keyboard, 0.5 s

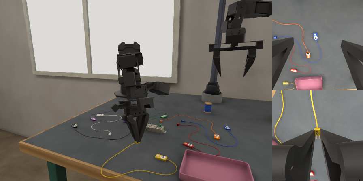R 3 218 400, 13 96 -24, -42 28 87, 7. L 328 72 565, 6 100 1, 87 -4 -49, 66. Camera 258, 0 22 98, 100 1 0

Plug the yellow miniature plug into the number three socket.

R> d20 r15 w29 i11 e36 l3 x7
